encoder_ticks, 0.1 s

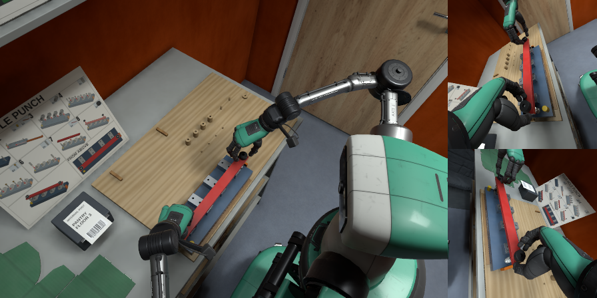R joints 138 71 -123 132 94 -48 11, 422 -140 966, 1 0 -100, 65 76 0, 34, tips 15 22 125, 24 72 126, 6 71 125, -10 40 66, -21 39 60. L joints 132 73 -118 123 115 -53 -27, 426 167 966, 1 -1 -100, -35 93 -1, 34, tips 15 -22 124, 24 -71 126, 6 -71 126, -10 -40 66, -21 -39 59. Torso joints 207. Base. Camera 228 393 1813, 25 -50 -83, -83 -55 8
3617,2852,653,3550,3122,1498,2169,34,15,22,125,24,72,126,6,71,125,-10,40,66,-21,39,60,3548,2879,707,3447,3358,1441,1736,34,15,-22,124,24,-71,126,6,-71,126,-10,-40,66,-21,-39,59,207,0,0,2048

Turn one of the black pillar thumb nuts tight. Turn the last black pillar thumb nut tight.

3477,2835,784,3441,3364,1436,1728,34,15,22,125,24,72,126,6,71,125,-10,40,66,-21,39,59,3607,2910,668,3552,3104,1464,2174,34,15,-22,124,23,-71,126,6,-71,126,-10,-40,66,-21,-39,59,206,0,0,2048
